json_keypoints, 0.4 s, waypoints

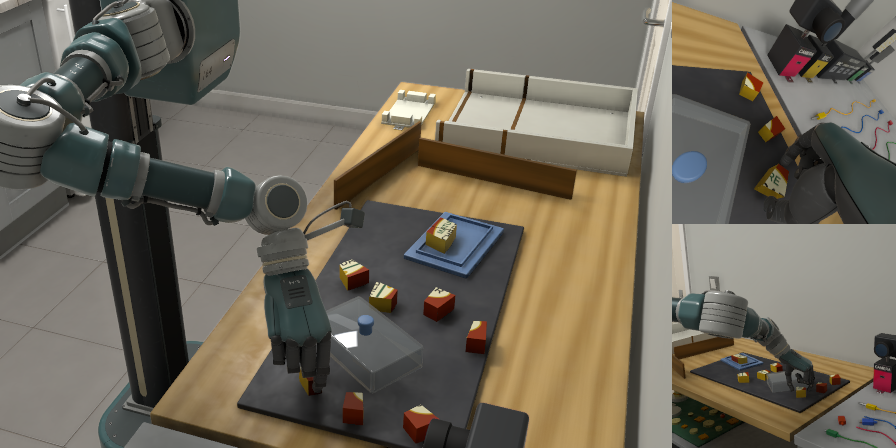R 457 -448 40, 0 0 -100, 60 -80 0, 25, tips 15 18 124, 15 74 125, 7 43 74, -10 40 66, -21 39 60. Base. Camera 756 -1197 758, -28 80 -52, 94 33 0
{"arm": {"points": [456.8, -448.4, 159.9, 443.8, -429.9, 39.9, 470.7, -466.1, 39.9], "thumb": [15.5, 18.5, 124.3], "index": [15.2, 74.1, 125.3], "middle": [6.6, 43.1, 74.3], "ring": [-9.9, 39.8, 65.9], "little": [-21.0, 38.9, 59.7]}, "base": [0.0, 0.0, 0.000]}

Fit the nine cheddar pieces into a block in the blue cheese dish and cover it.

{"arm": {"points": [456.1, -448.3, 152.5, 446.0, -433.6, 32.5, 467.3, -462.3, 32.5], "thumb": [15.6, 24.7, 124.3], "index": [15.2, 65.8, 125.4], "middle": [6.6, 43.1, 74.4], "ring": [-9.9, 40.4, 66.0], "little": [-20.7, 38.7, 59.7]}}
